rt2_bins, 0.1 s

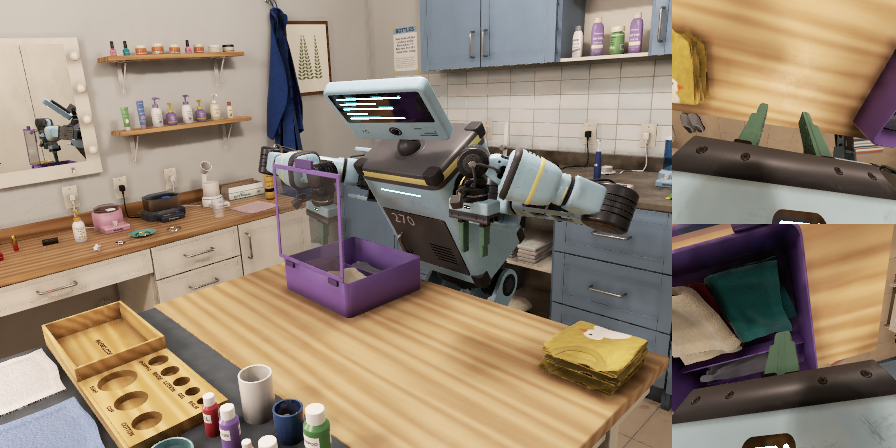R 364 -144 135, -1 -11 -99, 1 -99 11, 0. L 288 365 202, 1 1 -100, 0 -100 -1, 45. Base. Camera 1238 1123 619, -57 -78 -27, -79 60 -7

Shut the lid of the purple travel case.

0 128 128 128 128 128 128 255 128 128 128 128 128 128 151 124 128 128
